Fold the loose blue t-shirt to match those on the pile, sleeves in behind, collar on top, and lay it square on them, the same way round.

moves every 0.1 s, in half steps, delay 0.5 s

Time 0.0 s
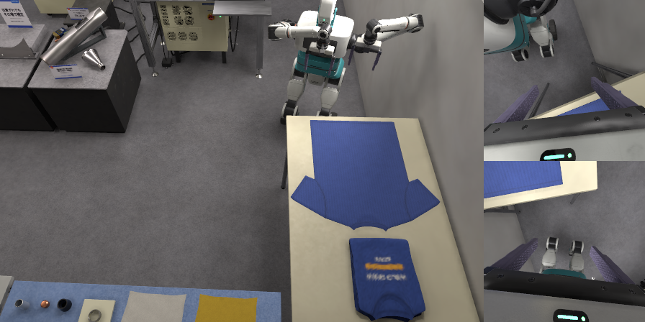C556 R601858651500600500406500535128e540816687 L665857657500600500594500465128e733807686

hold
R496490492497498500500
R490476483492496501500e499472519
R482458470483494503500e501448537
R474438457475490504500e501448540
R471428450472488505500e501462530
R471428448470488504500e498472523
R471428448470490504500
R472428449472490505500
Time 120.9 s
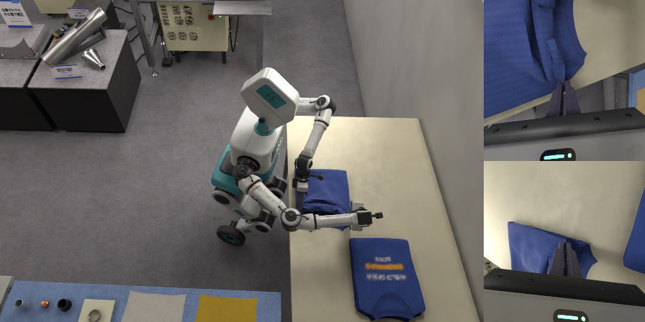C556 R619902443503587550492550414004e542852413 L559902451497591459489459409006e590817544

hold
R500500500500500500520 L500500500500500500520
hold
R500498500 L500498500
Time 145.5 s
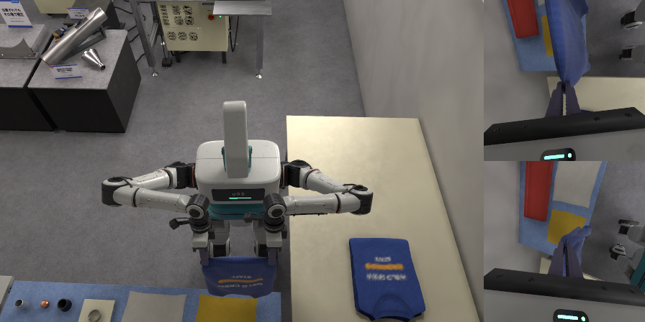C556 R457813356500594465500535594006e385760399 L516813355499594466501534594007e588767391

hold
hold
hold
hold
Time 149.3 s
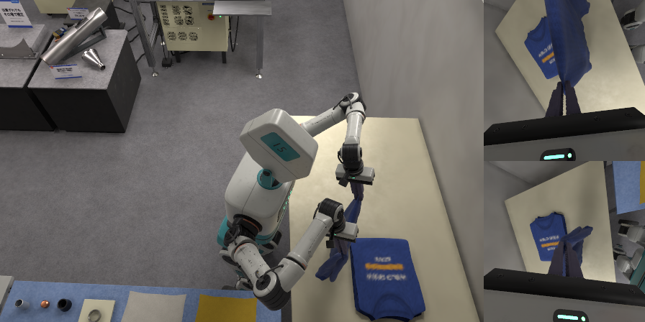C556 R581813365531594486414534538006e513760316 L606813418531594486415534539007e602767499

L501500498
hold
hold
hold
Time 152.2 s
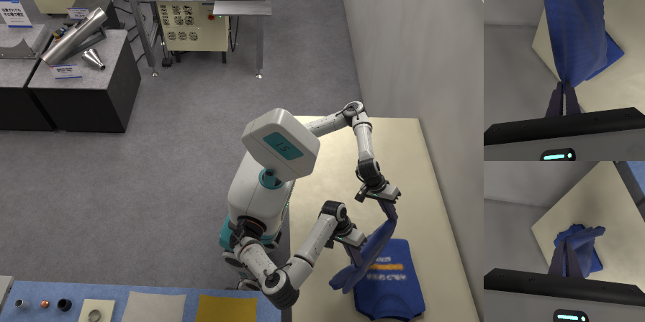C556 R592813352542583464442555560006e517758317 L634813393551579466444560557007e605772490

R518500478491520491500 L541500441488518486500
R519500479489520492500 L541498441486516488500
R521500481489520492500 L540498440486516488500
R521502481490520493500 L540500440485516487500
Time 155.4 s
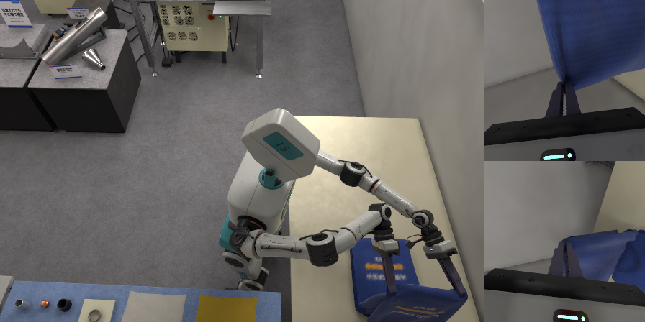C556 R617819330511550414502587550006e551764347 L676819327534529410501595531006e602808442

L500500500
hold
L500502500
R500504500 L500506500
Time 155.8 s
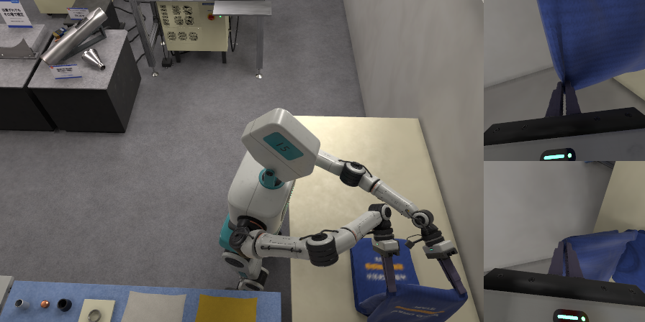C556 R617819330511550414502587550006e551764347 L676819327534529410501595531006e602808442

R500512500 L500510500
R500520500 L500518500
R499526502 L500526500
R499532502 L500532500
R499534502 L500534503
R500534503 L500534503
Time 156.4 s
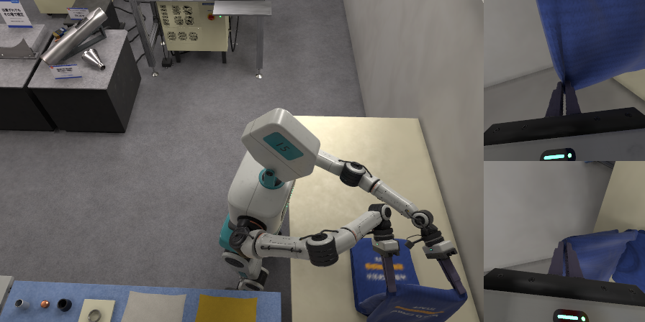C556 R617820330511550414502587550006e551764347 L676820327534529410501595531006e602808442

R501532516503500500500 L501532516501502498500
R501528537506500499500e513508519 L502524536504502498500
R502522553508498499500e512504525 L505524552507502500500
R503520558511498498500 L501522557509504501500
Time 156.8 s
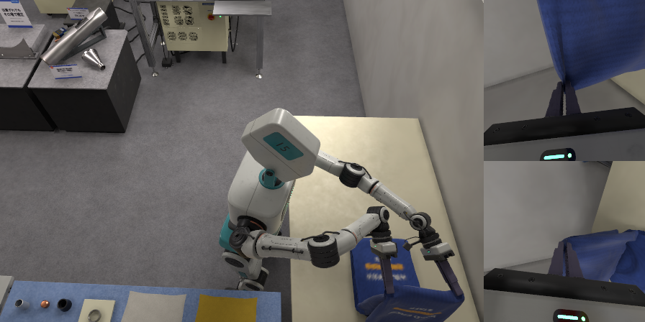C556 R617825330510549414502587550006e553766347 L676825327534529410501595531006e602811443

R501520554511498498500 L500522556510504502500
R502520553511498498500 L499520553512504501500
R502520553514498498500 L500518552512504501500
R500520552514498498500 L503520551512504501500
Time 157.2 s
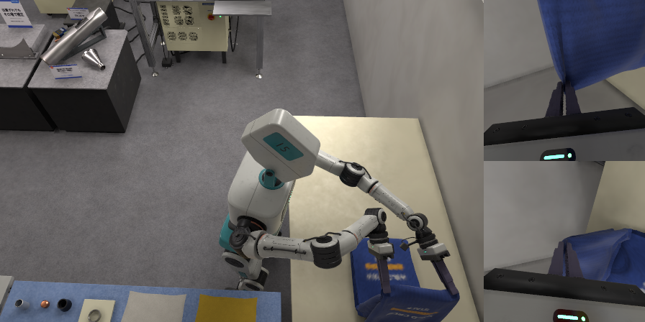C556 R617833333511551415502585552006e556769348 L676832331534530411502595532006e605816449

R500522549514498498500 L503522548512504501500
R502526546514498498500 L501528547512504501500
R503530544514498498500 L501532544512504501500
R501534544512498496500 L502534543510504502500
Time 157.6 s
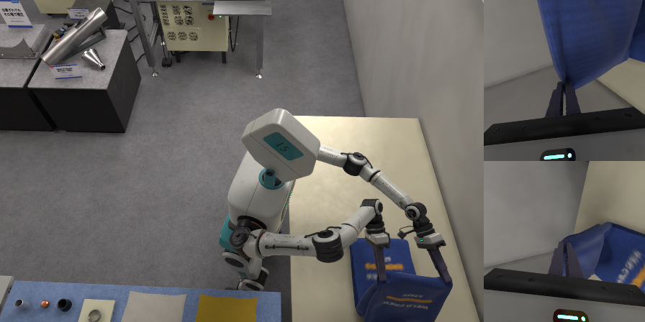C556 R618837346513558420502581559006e558771353 L677837343531537413502592540006e610817462

R500536542512498496500 L500536542510504502500
R500538542514498498500 L502536543512504501500
R503538541514500498500 L501538540512504501500
R503538541512500496500 L501538540512502501500
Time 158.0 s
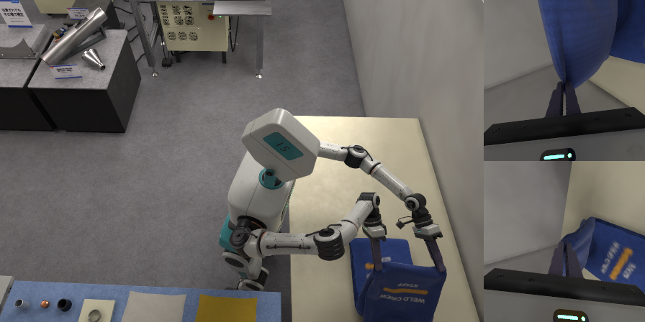C556 R618842357515566426503574567006e559773355 L677842354529545415502588548006e612817471

R501538540512498496500 L503538541510502502500
R500536542514498498500 L501538540510504502500
R500538542514498498500 L501538540512504501500
R501538540512498496500 L501538540512502501500
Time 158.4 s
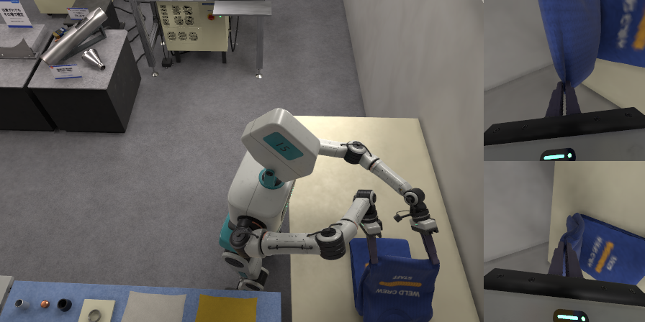C556 R619850366518572433503567574006e562776357 L677850364526552419502584555006e613819477

R501538540512498496500 L501540540512502501500
R501538540514498498500 L501540540510502502500
R501540537514498498500 L501540537510502502500
R501540537512498496500 L502540538512502501500
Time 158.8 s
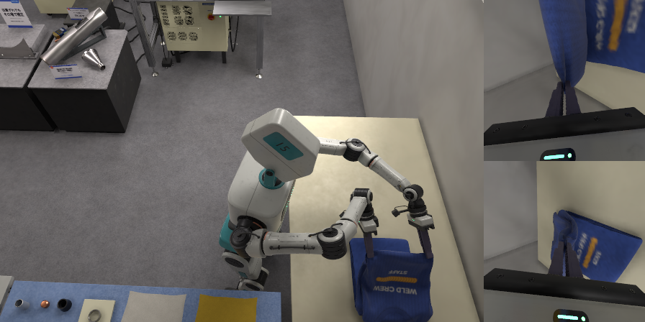C556 R619859375519578441504560580006e564781359 L678859373523559423503579561006e613821482

R501542537511498498500 L501540537512502501500
R502542536511500498500 L502542536510502502500
R502542536512500496500 L502544536510502502500
R502542536511498495500 L500544534510502502500
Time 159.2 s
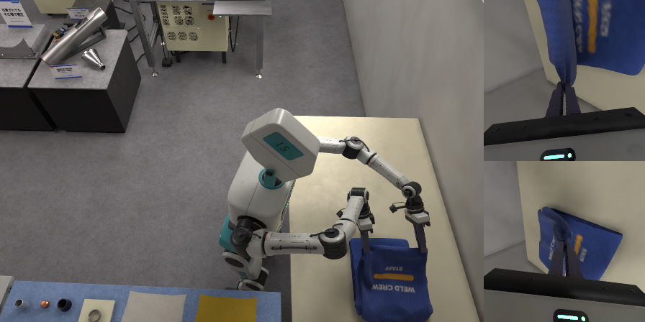C556 R619867384522583449504552585006e566785360 L678867382521565427503574567006e613822486

R501542533510498497500 L501542533510502502500
R501542530511498498500 L501542530509502501500
R500538527510498497500 L502540526509502501500
R500532524507500497500 L501534523507502500500
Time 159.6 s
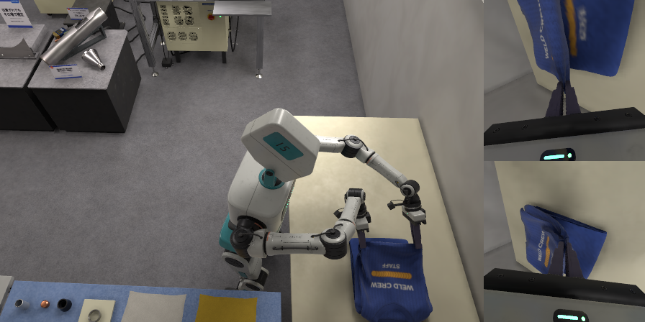C556 R620877392523587456504544590006e567791362 L678876390519571432503568573006e612824488

R501526520507500497500 L500526517504502501500
R500522514506500499500 L501522516504500501500
R499518509506500499500 L500516510504500501500
R500510507 L500510507
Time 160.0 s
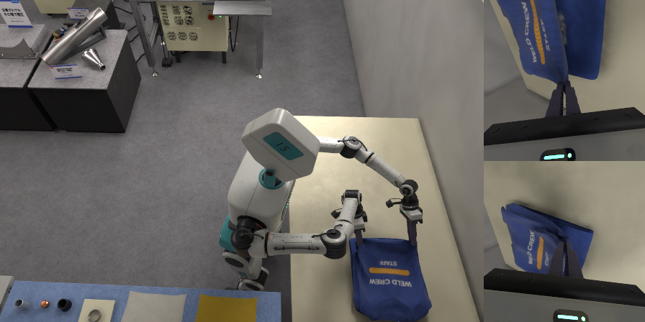C556 R620886400526589463504537593006e569797364 L678886397517576437503563578006e612826489

R500504503 L500506503
hold
R499500502502498501500 L500500500
hold
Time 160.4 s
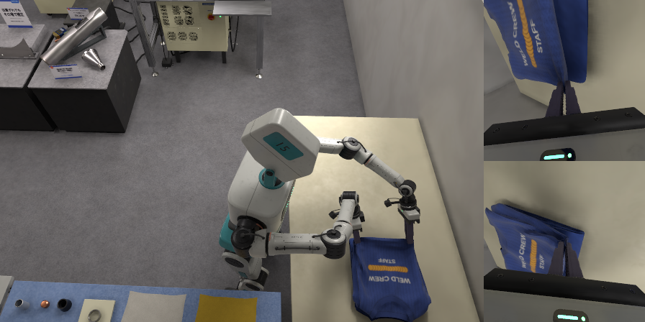C556 R620893404527590467505533594006e569801366 L679893401516579440504560580006e611828489

R500500500
hold
hold
hold
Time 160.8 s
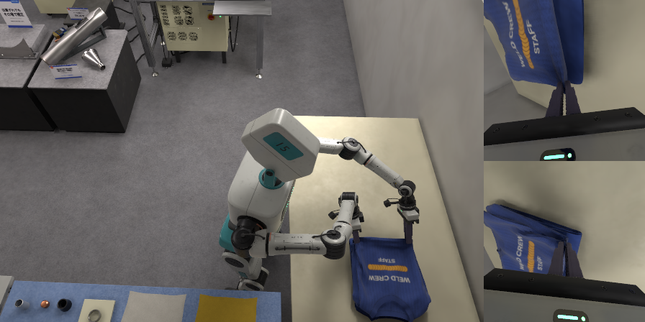C556 R620894405527591468505532595006e569802366 L679894402515579441504559581006e611829489

R499500504 L500500503
R500502507501500498500 L500502507502500501500
R501506513503500500500 L501506513
R500508514503500500500 L502508514503500500500
R500508514503500500500 L501510513
R501508513503500500500 L499508512503500500500
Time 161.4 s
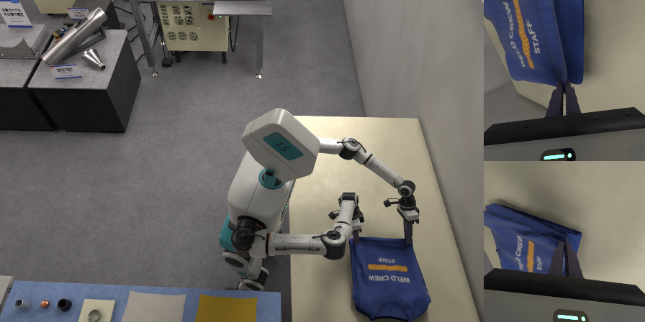C556 R620894405527591469504531595006e569802366 L679894402515579441504559581006e611829489

R500510510 L500510510
R500510510 L500510510
R500510507 L501512508
R500510507 L500512507
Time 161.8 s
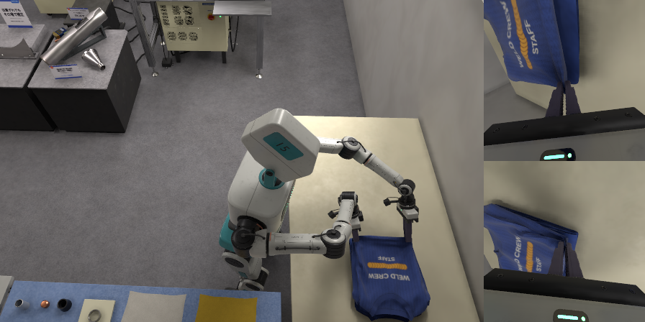C556 R620895407528591470504530595006e569803367 L679895405515580442503558581006e611829490

R501510506e501518498 L499510504
R499508504e501520496 L501508506
Re499512494 L500508503
hold
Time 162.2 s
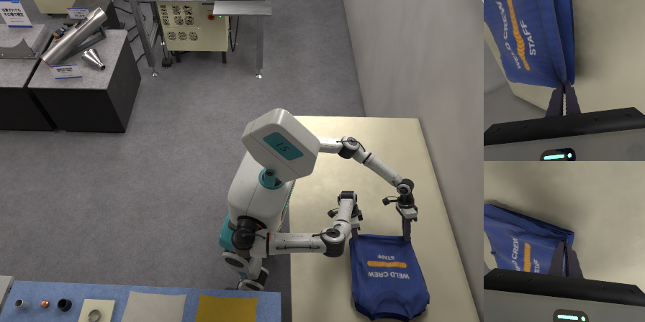C556 R620898409528591470504529595006e570804369 L679897407515581443504557582006e611829491

hold
hold
R500498503 L502498504
R499492504502498501512 L501492506502500501511
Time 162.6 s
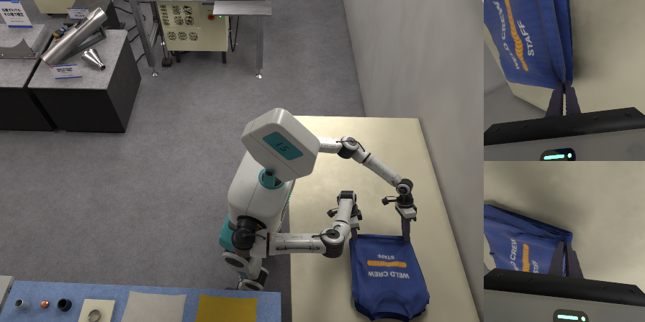C556 R620899410528591470505530595006e570807369 L679899408515580442504558581007e610830492

R500490507 L501492508
R501492508503500500524 L501492508500500500524
R502494511506500499500 L501494508
R500494510506500499509 L500494510502500501525
R501494508 L500494510
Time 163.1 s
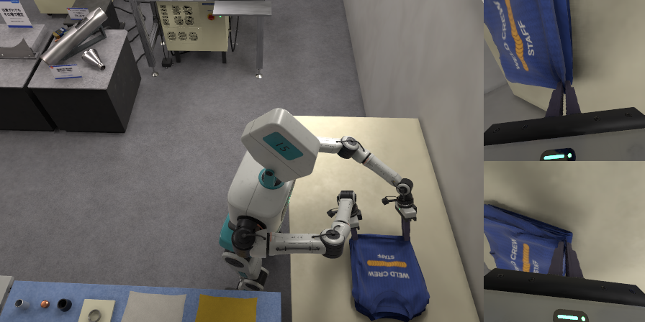C556 R620898410528591470504530595006e570808369 L679898408515580442503558581006e610830492

R501494508504500501500 L500494510
R501492508 L500492507
R501488506503500500500 L499486504
R501488506 L499488504
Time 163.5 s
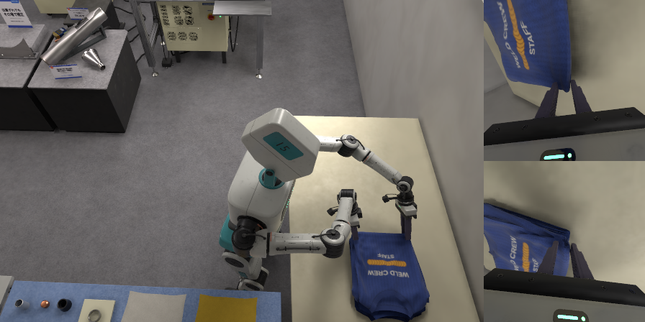C556 R620897413528592473504527596038e570807369 L679897410515580442503558582038e610829494

R501490506503500500500 L503490507501500498503
R500484510506500502500 L501484508e502484511
R500476510507502500500 L499476512
R500470510507502500500 L499472512503500500500
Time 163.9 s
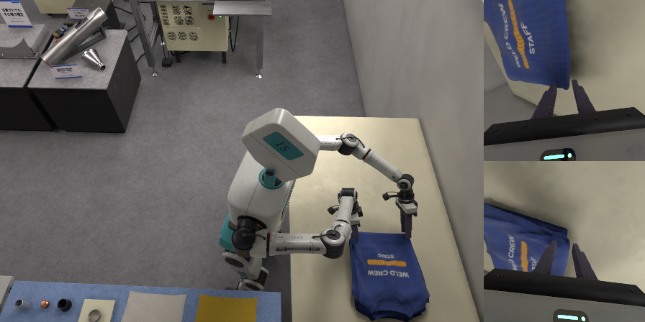C556 R620895414528593475504525597038e570806368 L679895412515581443503557582038e610828495

R500468510506500502500 L501468508504500498500
R501464506503500502500 L501464506504500498500
R499462502502500501500 L500462503504498498500
R498458499502500501500 L502458501504498498500
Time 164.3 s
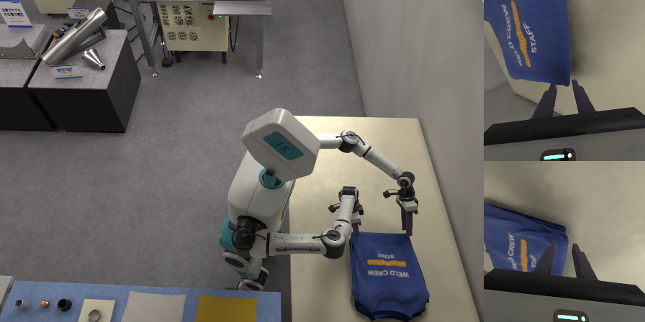C556 R621891416528594478504521598038e570805368 L679891413515581443503557582041e611826497

R500454497500500503500 L500454497506500499500
R499452494 L500450493507500497500
R497448490499500502500 L501446488507498497500
R496444488498500503500 L502442487508498499500
